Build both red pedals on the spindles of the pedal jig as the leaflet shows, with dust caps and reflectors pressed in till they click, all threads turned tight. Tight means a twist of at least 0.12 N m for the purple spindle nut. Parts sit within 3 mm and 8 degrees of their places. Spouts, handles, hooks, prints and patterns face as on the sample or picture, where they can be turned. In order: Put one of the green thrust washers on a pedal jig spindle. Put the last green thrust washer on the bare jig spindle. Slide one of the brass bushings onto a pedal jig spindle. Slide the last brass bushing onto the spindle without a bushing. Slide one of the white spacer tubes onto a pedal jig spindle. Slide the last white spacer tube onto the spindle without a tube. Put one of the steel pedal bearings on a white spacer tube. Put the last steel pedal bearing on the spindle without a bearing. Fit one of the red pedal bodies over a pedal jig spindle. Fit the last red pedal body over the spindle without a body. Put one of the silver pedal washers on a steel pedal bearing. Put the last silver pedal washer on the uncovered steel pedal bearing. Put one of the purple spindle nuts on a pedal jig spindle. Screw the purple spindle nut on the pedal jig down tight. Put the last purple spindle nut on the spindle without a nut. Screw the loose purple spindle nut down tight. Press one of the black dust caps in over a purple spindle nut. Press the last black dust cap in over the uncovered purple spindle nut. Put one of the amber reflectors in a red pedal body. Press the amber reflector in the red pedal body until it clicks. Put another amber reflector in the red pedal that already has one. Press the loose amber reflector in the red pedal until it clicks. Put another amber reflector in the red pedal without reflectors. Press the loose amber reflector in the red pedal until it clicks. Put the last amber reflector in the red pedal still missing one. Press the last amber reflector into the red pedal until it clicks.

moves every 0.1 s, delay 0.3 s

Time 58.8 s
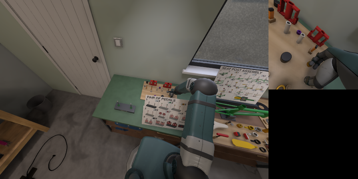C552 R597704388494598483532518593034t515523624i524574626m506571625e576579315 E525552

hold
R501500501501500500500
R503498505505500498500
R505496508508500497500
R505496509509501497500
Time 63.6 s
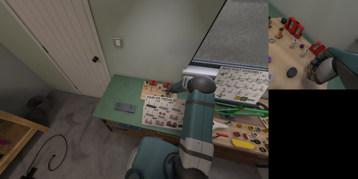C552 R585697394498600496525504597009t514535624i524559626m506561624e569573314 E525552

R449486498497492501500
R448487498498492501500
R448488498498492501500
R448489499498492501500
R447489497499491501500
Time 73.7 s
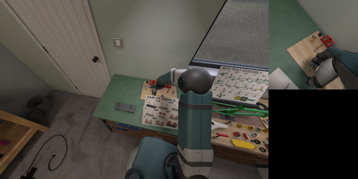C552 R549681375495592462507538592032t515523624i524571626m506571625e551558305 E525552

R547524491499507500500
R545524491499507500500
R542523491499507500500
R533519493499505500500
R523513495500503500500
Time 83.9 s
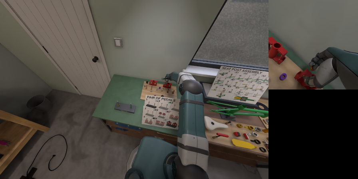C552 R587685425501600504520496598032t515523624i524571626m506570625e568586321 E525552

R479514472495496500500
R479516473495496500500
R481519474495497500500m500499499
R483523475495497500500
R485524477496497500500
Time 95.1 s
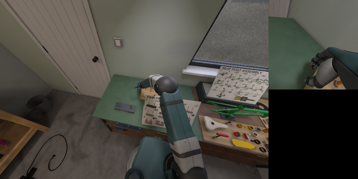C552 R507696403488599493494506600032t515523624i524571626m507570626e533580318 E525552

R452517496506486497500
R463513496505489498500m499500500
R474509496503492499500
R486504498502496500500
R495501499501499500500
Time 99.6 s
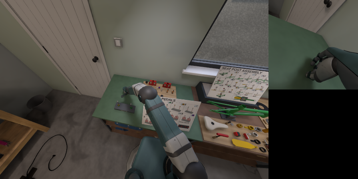C552 R473710401498600505458495590010t517536625i521575626m505547619e516596318 E525552

Rt497499497
Rt496498499
hold
hold
Rm500493491
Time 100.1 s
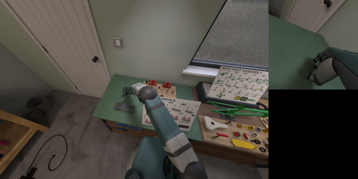C552 R473710401498600505458495590011t516535622i521575626m505546619e516596318 E525552

Rt499501501m500492490
hold
Rt499505500m500495495
Rm500497497
Rt499502500m500498498
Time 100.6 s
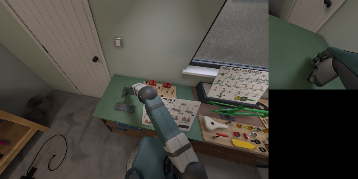C552 R473710401498600505458495590014t514530624i521575626m505544615e516596318 E525552

hold
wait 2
R501491500t502491500i503495500m501528513
R503483501
R509484504499502500500m501526512
R516490506498503499500t501496500
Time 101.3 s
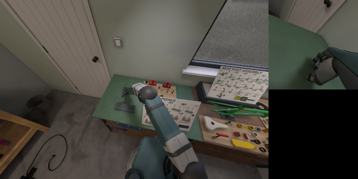C552 R473710400498600505458495590011t513532624i521575626m505541611e516596318 E525552

R518493507498503499500
R516495506498503499500
R510497504
R504499502
hold
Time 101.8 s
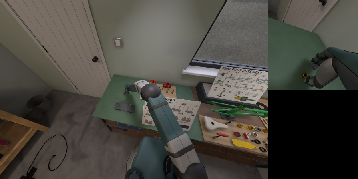C552 R480704403499600502461497592032t515523624i524571626m506570625e519591317 E525552

hold
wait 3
R497506498
R494512497500499500500
R494514498
R497512499
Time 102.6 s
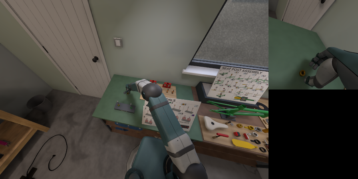C552 R481703404499600502462498593032t515523624i524571626m506570625e521591318 E525552

R499509499500500500500
R500508499
R500505499
hold
hold
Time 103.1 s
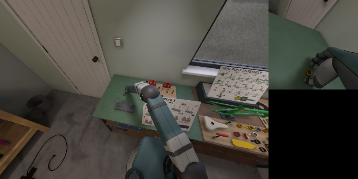C552 R479710403499600502461498592032t515523624i524571626m506570625e519596319 E525552

hold
Rt500505500i500494500m500496500
hold
Rt500505500i500493499m500496500
Rt500505500i500493499m500496500
Rt500505500i500494500m500496500
Rt500505500m500496500
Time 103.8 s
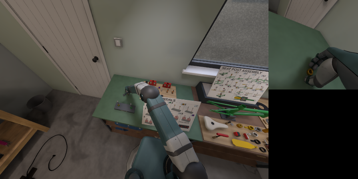C552 R479711403499600501461498592026t515526624i524566626m506567625e519597319 E525552

Rt500505500i500496500m500496500
Rt500505500i500494500m500496500
R500501501t500506500m500496500
Rt500503499i500499500m501500500
Rt501508498i499499499m500498499
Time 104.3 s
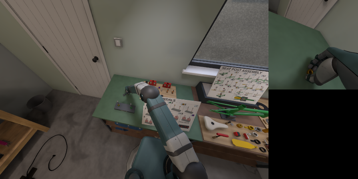C552 R479711403499600501461498592015t515531625i524559626m506562625e519597319 E525552

Rt501513496i499496498m500496498
Rt501515495i498494497m500494497
Rm500494497
Ri498493497m500493497
hold
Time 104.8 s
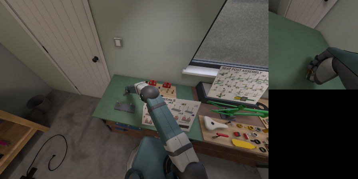C552 R479711403499600501461498592011t515533625i524557626m506560625e519597319 E525552

hold
R500492500
R500483499
R502478495
R504477490
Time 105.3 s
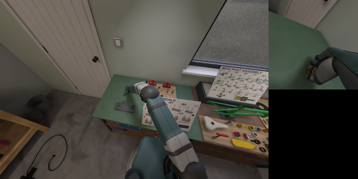C552 R479710403499600501461498592010t515534624i524557625m507560625e519597319 E525552

R506474480500499500500
R509472471
R511470465
R512469463
R511469463500499500500
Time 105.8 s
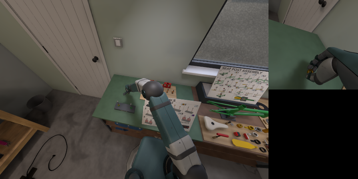C552 R481698396499600502461498592010t515534624i524557625m507560625e520584315 E525552

R511470463
R511471462
R511473460500499500500
R509482458500498500500
R506492457500497500500
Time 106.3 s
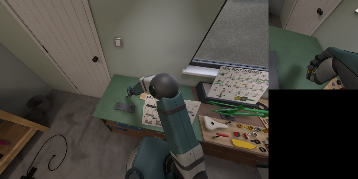C552 R488681376499600503460497591010t515534624i524557625m507560625e525561303 E525552

R503499465
R502502476500499500500
R501502488
hold
R499500500499500500500
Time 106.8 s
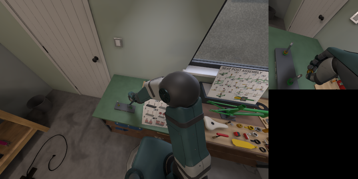C552 R492675356498600504457495590010t515534624i524557625m507560625e529548290 E525552

hold
hold
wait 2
R496504498500499500500
R493509496500498500500
R495511497
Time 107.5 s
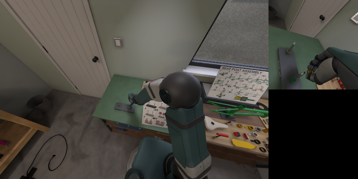C552 R492675354498600503456496590010t515534624i524557625m507560625e529547288 E525552

R499511499500499500500
R500509500
R500509499
R500507499t502513496i499493498m499492497
R500504499
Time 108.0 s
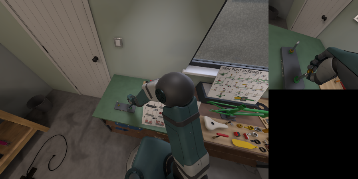C552 R490679353498600503454496589010t515534624i524557625m507560625e527550291 E525552

R500502500
hold
R501501501
R501501501
R500501500
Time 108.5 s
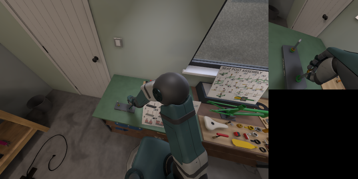C552 R490683353498600503454496589009t516534624i524556625m506559625e525552293 E525552

hold
hold
R500509499
R500519499
R500524500
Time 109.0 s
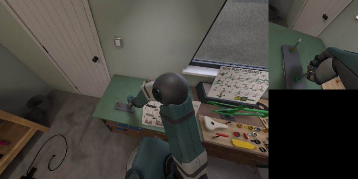C552 R490683353498600504454496589009t516534624i524556625m506559625e525552293 E525552

R500524500
R500522500
R501519500
R500514500
R500509500
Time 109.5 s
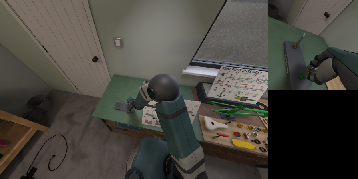C552 R490693353498600503454496589009t516534624i524556625m506559625e522559299 E525552

R500505500
Rt500513496
hold
hold
Rt500510497i499495498m500495498
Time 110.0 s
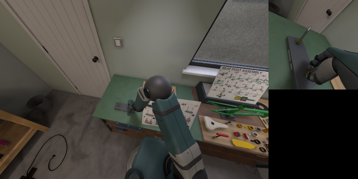C552 R490700353498600503454496589009t516534624i524556625m506559625e520564303 E525552

Rt500503499i500498499m500498499
Rt500499500i500501500m500501500
Rt500497500i500504500m500503500
Rt500495500i500505500m500505500
Rt500492500i500512500m500509500
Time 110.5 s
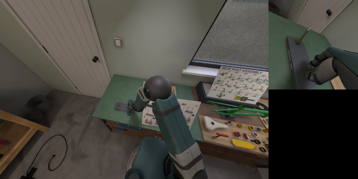C552 R490700353498600504454496589010t515533624i524556625m506560625e520564303 E525552

Rt500494500i500509500m500507500
Rt500497500m500503500
hold
Rt500501500m501499500
hold
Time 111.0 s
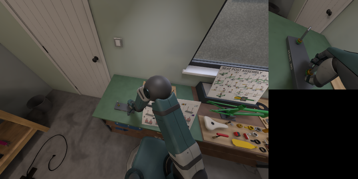C552 R490700353498600503454496589027t515525625i524567625m506568625e520564303 E525552

hold
R501490500t500499500i499501500m500502500
R501480500
R500475499m500501500
R500475500
R500475500
R500474500500500500500
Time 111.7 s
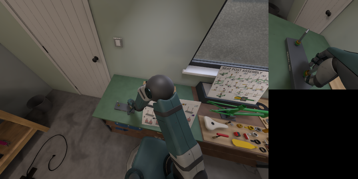C552 R490696353498600504454496589029t515525624i524569625m507569625e521561301 E525552

R500474500
R502475502
R506478511499502499500
R511481521498504498500
R518485533496505498500
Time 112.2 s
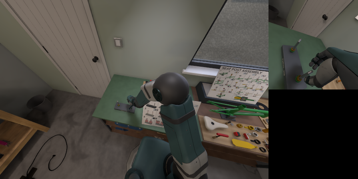C552 R490681353498600504454496589030t515524624i523569625m507569625e526551292 E525552

R524489541496507497500
R530494543496508498500
R534498540497508498500
R539503536498509499500
R542507534500510500500
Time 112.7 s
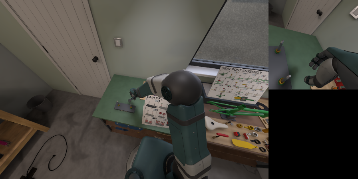C552 R498672366501600499462502592030t515524624i523569625m507569625e532549292 E525552

R544510531501509500500
R545512529501509500500
R545513527501509500500
R545514526502509500500
R545515526502509500500
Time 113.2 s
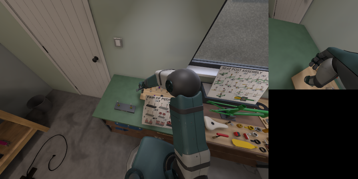C552 R518674386502600495478505597030t515524624i523569625m507569625e539556302 E525552

R545516525502509500500
R545516525502509500500
R545516525502508500500
R544515524502508500500
R541514522502507500500
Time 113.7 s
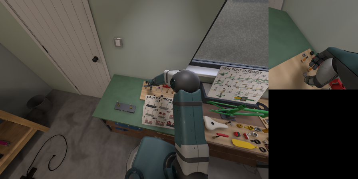C552 R541682401501600497495503600030t515524624i523569625m507569625e549566312 E525552

R533511517502505500500
R523507512501504500500
R512503506501502500500
hold
R501500500
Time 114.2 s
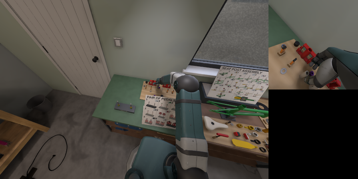C552 R563690413500600499509501600030t515524624i523569625m507569625e558579319 E525552

hold
hold
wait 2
R496508500500499500500
R492516500
R493517500500499500500
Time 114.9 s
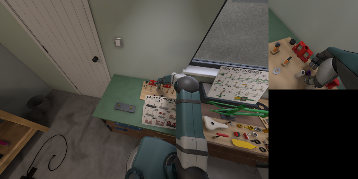C552 R566691415500600500511500599030t515524624i523569625m507569625e560581320 E525552

R497513500
R499511500
R500511500
R500507500
hold
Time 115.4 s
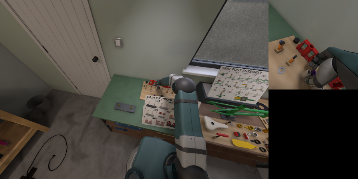C552 R563697415500600500509500600030t515524624i523569625m507569625e559585322 E525552

hold
Rt500506500i500495500m500495500
hold
Rm500495500
Rt500505500i500495500m500495500
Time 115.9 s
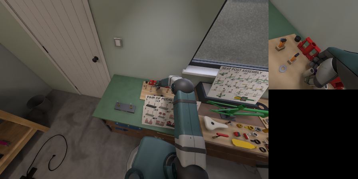C552 R563700415500600500509500600030t515525624i523569625m507569625e559587323 E525552

Rt500504500i500495500m500495500
Rt500504500i500495500m500495500
Rt500505500i500495500m500495500
Rt500505500i500495500m500495500
Rt500501500i500499500m500499500
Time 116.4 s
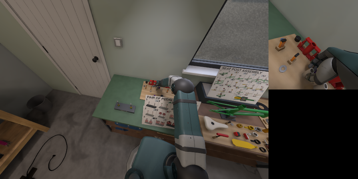C552 R563700415500600500509500600013t515533625i523561625m507561625e559587322 E525552

Rt500506498i500498499m499498499
Rt501512496i499496498m499496498
Rt501515495i499494498m499494497
Rt501513496
Rt501513496i499492497m500493497
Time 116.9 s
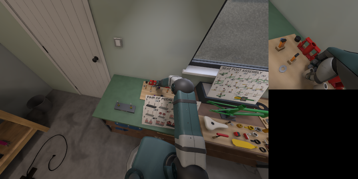C552 R563700415500600500509500600009t515534625i524559626m506558626e559587322 E525552

Ri498491497
hold
Rm500495498
R500498500
R500491500
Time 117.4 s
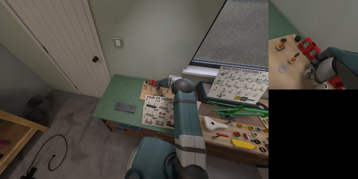C552 R563700415500600500509500600007t515536624i524558625m506557625e559587322 E525552

R499483500
R497478498
R493478496500499500500
R482482491500497500500
R469485485500495500500
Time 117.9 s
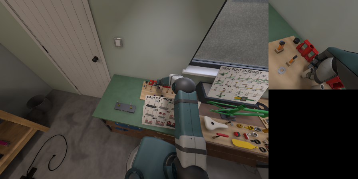C552 R563695415500600500509500600007t515536624i524559626m506557625e559584321 E525552

R460487480500493500500
R456488478500492500500
R455489477500492500500
R454489477499492500500
R453488477499492500500
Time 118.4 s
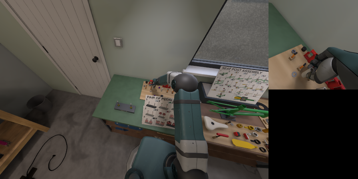C552 R549686408500600500500500600007t515536624i524559626m506557625e553573316 E525552

R453488477500491500500
R453489477500491500500
R453489477500491501500
R452489476500491501500
R452489476499491500500
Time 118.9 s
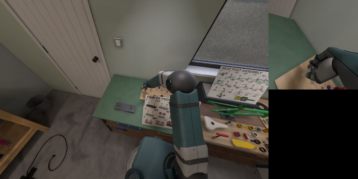C552 R524680395500600501484499599007t515536624i524559626m506557625e542563309 E525552

R453489476499490500500
R453489476500490500500
R453490475500490501500
R453489476500491501500
R453489476500490501500
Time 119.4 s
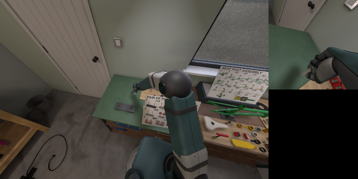C552 R499674382500600501466499594007t515536624i524559626m506557625e532556301 E525552

R453490475501490501500
R454490475500490501500
R457490477500491500500
R466493482500493501500
R476495487500495501500
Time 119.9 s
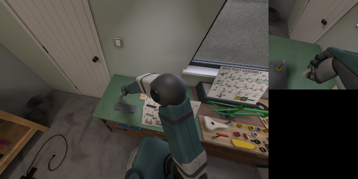C552 R474668368499600502450498586007t515536624i524559626m506557625e524552293 E525552

R487497493
hold
hold
hold
Rt502513496i498491497
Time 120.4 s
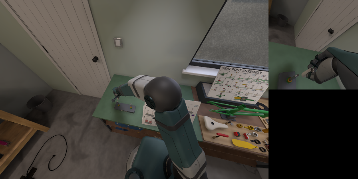C552 R461665361499600502441498581007t515536624i524559626m506557625e519551288 E525552

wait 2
R498505498
R496510497500500501500
R496512497
R497511497
R498509498
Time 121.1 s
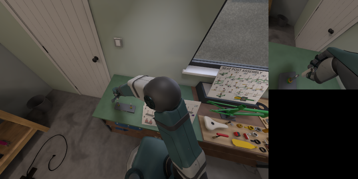C552 R460666361498600502441498581007t515536624i524558626m506557625e518552288 E525552

R499509499
R500508500
R500507500
R500506500
R500504499500500500500
